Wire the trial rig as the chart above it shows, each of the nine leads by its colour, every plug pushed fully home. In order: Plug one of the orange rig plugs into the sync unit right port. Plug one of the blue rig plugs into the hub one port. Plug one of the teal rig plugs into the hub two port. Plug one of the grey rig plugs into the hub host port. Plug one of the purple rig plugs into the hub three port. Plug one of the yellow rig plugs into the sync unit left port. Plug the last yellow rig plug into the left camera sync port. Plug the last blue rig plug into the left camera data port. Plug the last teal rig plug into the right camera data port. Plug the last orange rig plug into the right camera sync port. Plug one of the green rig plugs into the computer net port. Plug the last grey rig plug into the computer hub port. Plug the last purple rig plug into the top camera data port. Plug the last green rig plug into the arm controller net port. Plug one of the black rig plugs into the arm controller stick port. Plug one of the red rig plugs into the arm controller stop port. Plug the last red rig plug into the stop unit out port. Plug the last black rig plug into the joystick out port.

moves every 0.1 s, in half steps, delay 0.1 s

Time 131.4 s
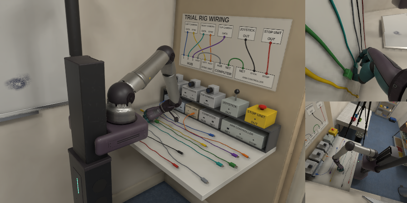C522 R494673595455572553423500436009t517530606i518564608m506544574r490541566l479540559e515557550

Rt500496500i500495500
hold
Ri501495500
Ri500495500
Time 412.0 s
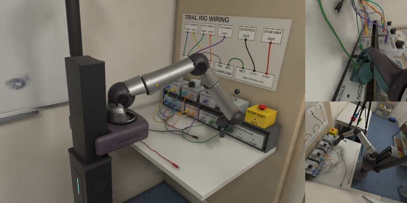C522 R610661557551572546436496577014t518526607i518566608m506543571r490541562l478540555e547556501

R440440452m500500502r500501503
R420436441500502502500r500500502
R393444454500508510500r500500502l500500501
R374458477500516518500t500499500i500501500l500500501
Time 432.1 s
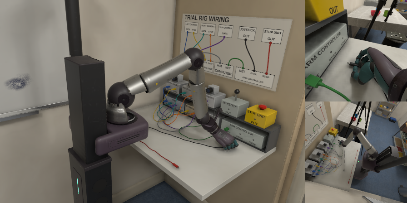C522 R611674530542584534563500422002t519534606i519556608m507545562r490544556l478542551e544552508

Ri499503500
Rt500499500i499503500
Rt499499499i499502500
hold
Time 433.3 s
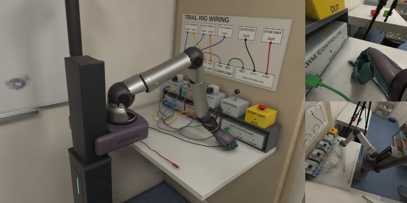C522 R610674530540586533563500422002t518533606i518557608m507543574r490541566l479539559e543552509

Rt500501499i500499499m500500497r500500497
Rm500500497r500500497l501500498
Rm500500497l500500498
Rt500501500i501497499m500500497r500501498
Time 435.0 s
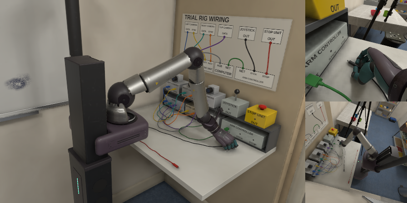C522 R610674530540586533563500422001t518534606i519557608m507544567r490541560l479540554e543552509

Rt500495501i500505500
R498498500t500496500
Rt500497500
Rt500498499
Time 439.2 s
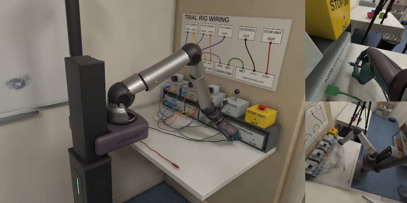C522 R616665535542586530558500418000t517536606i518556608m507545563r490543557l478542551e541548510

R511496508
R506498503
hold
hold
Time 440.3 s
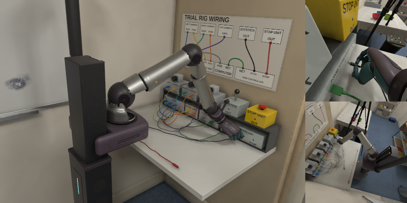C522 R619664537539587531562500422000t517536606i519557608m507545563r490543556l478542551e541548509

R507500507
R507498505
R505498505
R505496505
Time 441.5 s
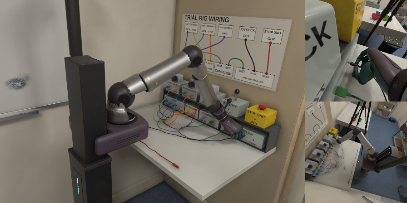C522 R621664539535590527561500421000t517536606i519556608m507545563r490543556l478542551e542550510

hold
Ri505478483r500500499
hold
hold
R502498500511500508500
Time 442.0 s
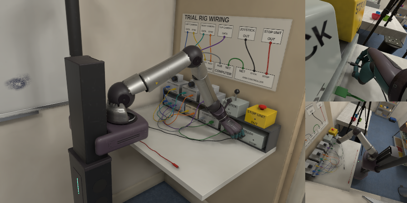C522 R621664539535590527561500421000t517536606i518557608m507545563r490543556l478542551e542550510

R504496503523500517500
R506496503532500525500
R507496504536500525500
R507496505538500526500
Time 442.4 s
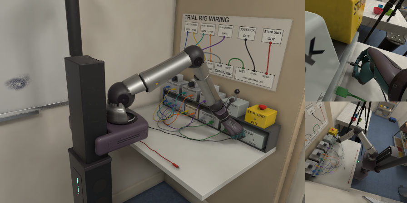C522 R621664539529589535560511421000t517536606i518557608m507545563r490543556l478542551e543550505

R507496505538500524500
R507494505529500518500
hold
hold
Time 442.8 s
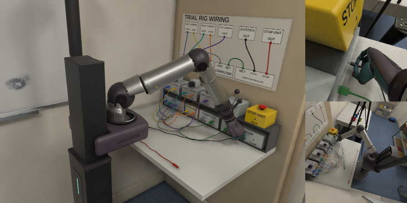C522 R621664540518584551557534425000t517536606i518557608m507545563r490543556l478542551e546551492

hold
hold
hold
R503494507492498490500
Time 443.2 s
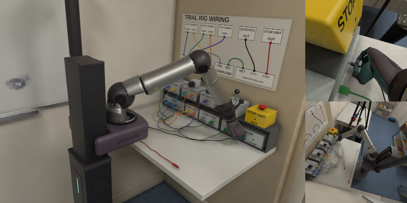C522 R621664540516583554556537426000t517536606i518557608m507545563r490543556l478542551e547552490

R505494507481500482500
R504492509472500474500
R504492511469500470500
R504492511467500469500
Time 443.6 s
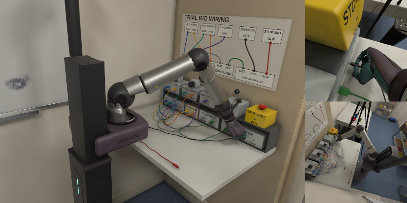C522 R621664540521586547559527424000t516537606i518557608m507545563r490543556l478542551e546550496

R504492511467500469500
R504492509467500469500
R504492509467498469500
R502492511467498469500
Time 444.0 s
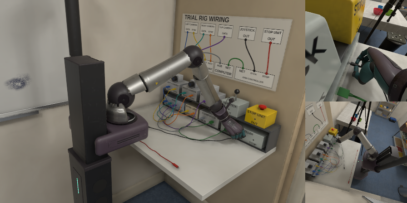C522 R622664540535588531561504421000t516537606i518557608m507545563r490543556l478542551e542550509

R502494511467498471500
R502494509476500479500
hold
hold
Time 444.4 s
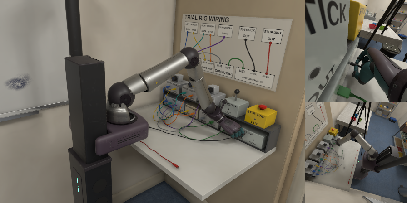C522 R622664540547586516560482422000t516537606i518557608m507545563r490543556l478542551e540554519

R501494506
hold
R501494506500498498500
hold
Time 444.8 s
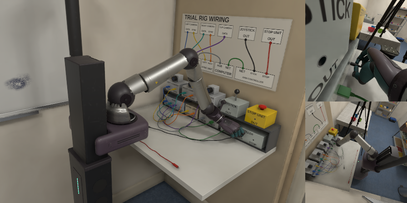C522 R623664540549586514559478422000t516537606i518557608m507545563r490543556l478542551e540555521

hold
R503494507511498506500
R505494507522498514500
R507494505530498522500
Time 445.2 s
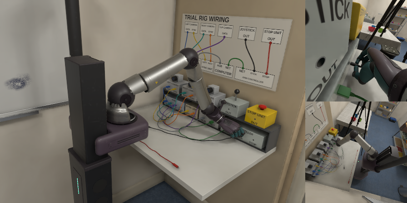C522 R623664540548586516560481422000t516537606i518557608m507545563r490543556l478542551e540555520

R507494505534498525500
R507494505536500525500
R507494505535500527500
R507494505535498527500t506522486i506477482
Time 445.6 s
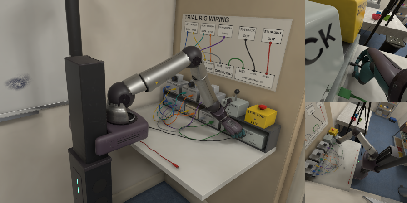C522 R623664540537588531561503421000t516537606i518557608m507545563r490543556l478542551e542551512

R507494505535498527500
R507494505537498528500
R507494505536498525500
R507494505527498518500
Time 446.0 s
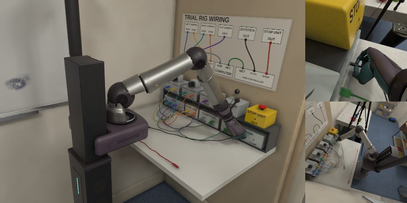C522 R622664541523585547559527423000t516537606i518557608m507545563r490543556l478542551e545550499

hold
hold
hold
R504494509502500500500
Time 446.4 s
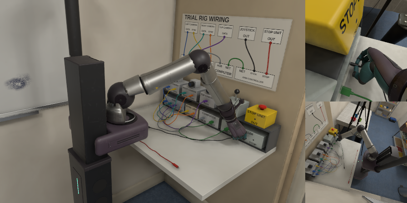C522 R622664541518582555557537426000t516536606i518557608m507545563r490543556l478542551e547551491

hold
hold
R504494509490500490500
R504492509479500482500
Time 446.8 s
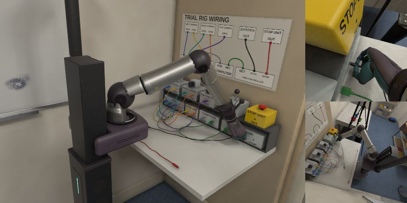C522 R622664541518582555557537426000t516536606i518557608m507545563r490543556l478542551e547552491

R504492511470498474500
R504492511467498471500
R504492511465498469500
R506492511467500469500
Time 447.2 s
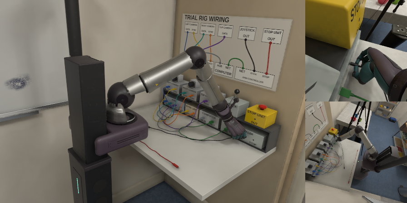C522 R622664541528587542560518422000t517537606i518557608m507545563r490543556l478542551e544550501

R506492511476500477500
hold
hold
R506492509
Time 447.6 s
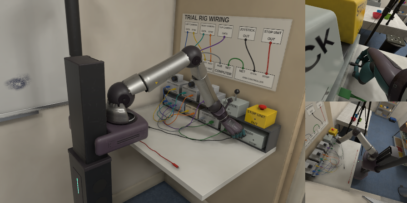C522 R623664540537588530561501421000t516537606i518557609m507545563r490543556l478542551e542551512

hold
hold
R503494505
R502494502t505517491i504482487
R500496498t502506497i501493496
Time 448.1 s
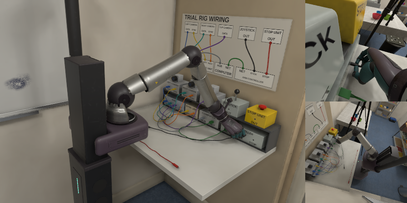C522 R623664540538588530561501421000t516537606i518557609m507545563r490543556l478542551e542551512

R497496495t500499500i500501500
Rt500496501i500503500
Rt500494501i500505500
Rt500493502i499506499m500499505r500498504l501498502
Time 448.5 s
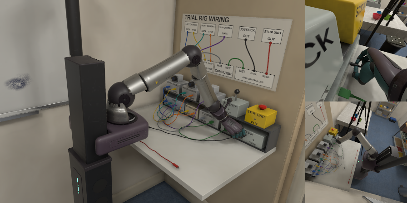C522 R623664540538587530561501421003t516534606i518559609m507545563r490543556l478542551e541550512

R497496495t501497500i499504499m500499506r500499504l500499503
R492488490t501500499m499500506r500498507l501498506e493488505
R483478484m499500506r500500504e485476501
R470466478498504500500i500499500m500500505r500500504l500500503e478460498
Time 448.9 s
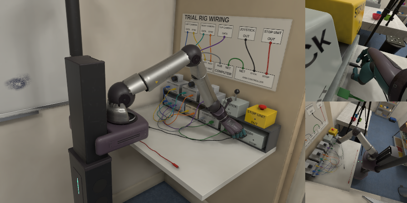C522 R622663539538587530561500421009t517530606i518564608m506544569r490541561l478540556e541549512

R455456469500508500500m500499504r500500502l500500502
R431452456500518500500m500500502r500500502l500500502
R409452445500528498500
R394462440500540498500r500499501
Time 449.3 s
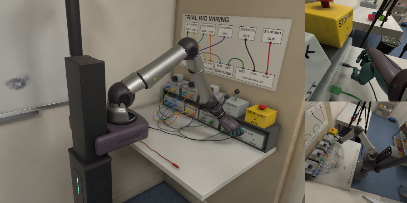C522 R615657534540587528557500418007t517531606i518563608m506543573r490541564l478539559e537542511

R389472442498546498500t500497501i500503500m500500501r500499501
R389482443498552500500
R391488444498552500500r500500501
R391490444500552500500t500499500
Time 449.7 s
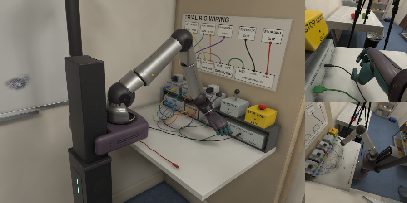C522 R598652525547587517535500406011t517529607i518566608m506543574r490540566l478539559e530533511

R391490444500552500500
R391490444500554500500
R390490446500554500500
R390490446500554500500
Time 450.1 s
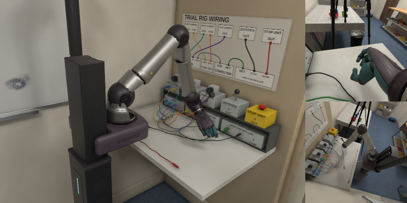C522 R581650516550587503507500400012t517528607i518566608m506543574r490540566l478539559e526529512

R392490446498554500500
R393490444498554500500
R393490444498554500500
R393490444500554500500
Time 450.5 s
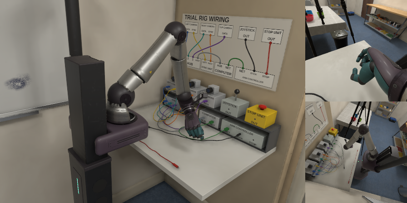C522 R564649507550586489478500402012t517528607i518566608m506543574r490540566l478539559e523526511

R393490444500554500500
R395490445500554500500
R395492445500554500500
R395494445500554500500
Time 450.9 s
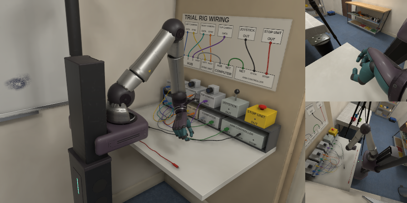C522 R547647498545586475451500413012t517528607i518566608m506543574r490540566l478539559e520523510

R397502445500552500500
R404530449500548500500
R417560455500542500500
R443578468500530500500
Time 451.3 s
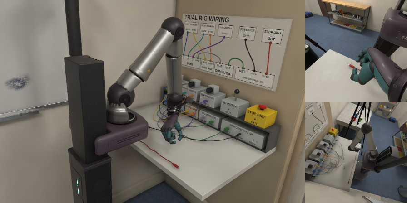C522 R531649489537586464429500429012t517528607i518566608m506543574r490540566l478539559e520522507

R467580481
R485570493
R494556497
R496536497
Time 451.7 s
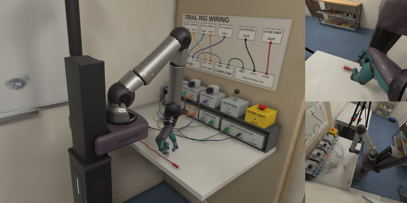C522 R525661486533585460423500437012t517528607i518566608m506543574r490540566l478539559e528532512

hold
hold
hold
hold
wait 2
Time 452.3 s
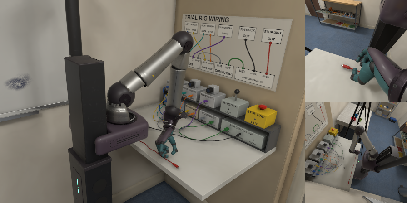C522 R525665486533586460423500437012t517528607i518566608m506543574r490540566l478539559e531536514

hold
R508508489
R518518479500502500500
R528528471
R529532469
R523532474500502500500
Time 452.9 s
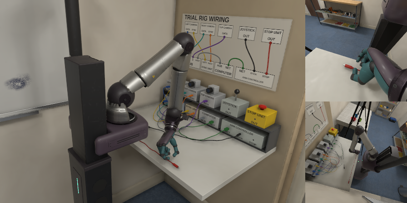C522 R527667484533586460422500437012t517528607i518566608m506543574r490540566l478539559e533538513

R516532483
R506528491
R503522496
R500516498
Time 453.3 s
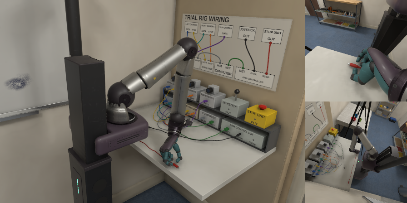C522 R530672481532586460422500438012t517528607i518566608m506543574r490540566l478539559e537543513

R498512498
hold
R498504498
hold
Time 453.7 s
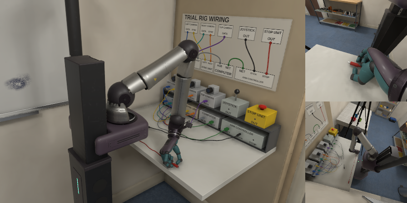C522 R531674480532586459422500438012t518528606i518566608m506543574r490540566l478539559e538545513

hold
Rt500505500i500495500
R500502498
hold
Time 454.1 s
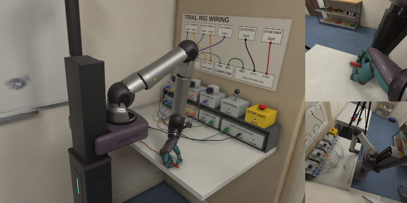C522 R530674480532586459422500438011t518529606i518565608m506543574r490540566l478539559e538545513

Ri500496500
Ri500496500
Rt499501500i500496500
Rt499502500i500496500
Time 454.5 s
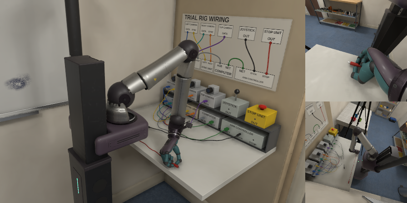C522 R531674480532586459422500438003t518533606i518560607m506543574r490540566l478539559e538545513

Rt499503500i500500501
Rt499500500i500499500
Rt500503499i501497499m500500498r500500498l501500499
Rt500505497i501494497m500500497r500500497l501500497
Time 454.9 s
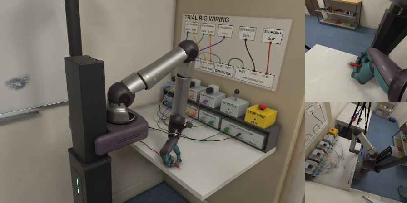C522 R531674480532586459422500438001t518534606i518558608m506543574r490540566l478539559e538545513

Rt500506497m500500497
Rm500500497r500500497
Ri501495498m500500497r500500497l500500498
Rm500500497l500500498
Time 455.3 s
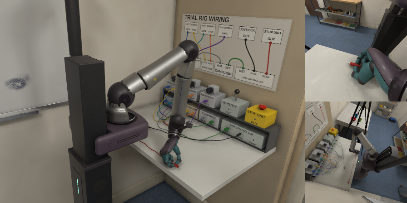C522 R531674480532586460422500438000t518535605i519557607m506543571r490540563l479539557e538545513

Rm500500497r500500497l500501498
R498498500t500508497i501492497m500500497r500500497l500501498
R498490500t502515492i503486492m500500497r500501498l500501498
R498476500t503522486i505480486r500501498l500501498
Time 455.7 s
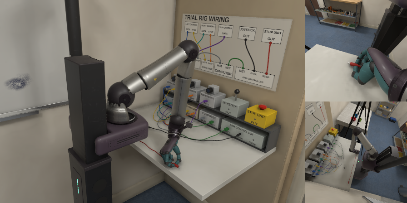C522 R531674480532586460422500438000t518535606i519556607m506543567r490540559l479540554e538545513

R502460500500498500500t502519489i504483489m500501497l500501498
R508444502500496500500t501515492i503486492m500500497r500501497l500501498
R525434507500486500500t500511495i502489494m500501497
R544430515500476500500r499501498
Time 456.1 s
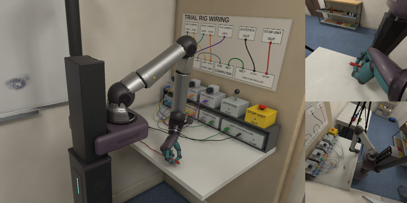C522 R531668481533586460423500437000t518536606i519556608m506544563r490542557l478542551e535540511

R567440521500464500500r499502499
R582458526500456500500
R592474530500452500500t502512493i503488493r500501500
R596484531500450500500
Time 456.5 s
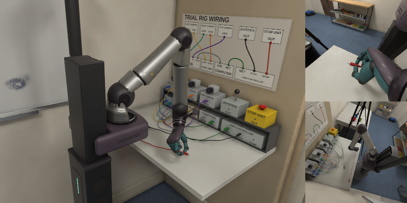C522 R542659484539586467436500423000t517536606i519556608m506545562r490543555l478542551e529531509

R597488533500448498500
R597490533500448498500t501513492i503487492
R597492533500448498500t501512493i503488493
R598492531500448498500t501515492i503486491
